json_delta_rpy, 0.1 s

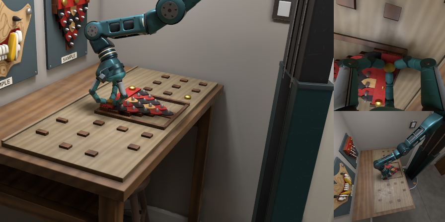R 503 -38 46, 0 0 -100, 78 -63 0, 24, tips 0 -21 136, 18 11 136, -17 10 137. Base. Camera 336 1295 601, -2 -92 -39, -100 -1 7

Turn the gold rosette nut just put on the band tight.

{"arm": {"position": {"x": -0.4, "y": -0.2, "z": 0.0}, "rotation": {"roll": -0.1, "pitch": -0.1, "yaw": -11.6}, "grip": 0.05, "thumb": {"thumb_x": 0.0, "thumb_y": 1.5, "thumb_z": -1.3}, "index": {"index_x": -3.1, "index_y": -2.1, "index_z": -2.5}, "middle": {"middle_x": 2.7, "middle_y": -1.4, "middle_z": -3.1}}}
